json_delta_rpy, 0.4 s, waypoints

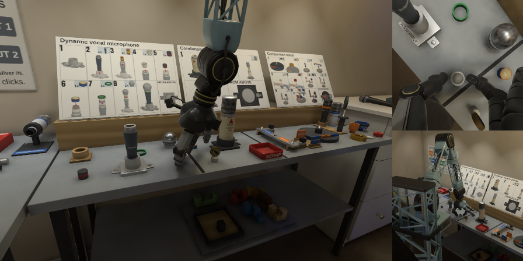R 636 45 29, 29 12 -95, 49 -87 5, 40, tips 0 -33 175, 30 123 158, 0 30 178, -30 124 157. Camera 208 376 293, 71 -62 -33, -65 -76 3

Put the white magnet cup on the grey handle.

{"arm": {"position": {"x": 0.1, "y": 0.1, "z": 0.2}, "rotation": {"roll": -0.4, "pitch": 0.7, "yaw": -0.3}, "grip": 0.18, "thumb": {"thumb_x": 0.0, "thumb_y": 6.9, "thumb_z": 0.4}, "index": {"index_x": 0.0, "index_y": 0.6, "index_z": -0.4}, "middle": {"middle_x": 0.0, "middle_y": -7.3, "middle_z": 0.2}, "ring": {"ring_x": 0.0, "ring_y": 0.9, "ring_z": 0.0}}}
